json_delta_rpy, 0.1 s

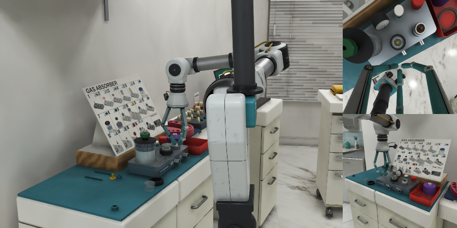R 265 -566 128, 0 1 -100, -97 -25 0, 9, tips 0 -12 198, 10 6 198, -9 5 198. Base. Camera -52 1101 665, 19 -95 -24, -98 -20 -1

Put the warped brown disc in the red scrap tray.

{"arm": {"position": {"x": 4.5, "y": -21.1, "z": 1.0}, "rotation": {"roll": 0.0, "pitch": 0.0, "yaw": -4.0}, "grip": 0.09}}
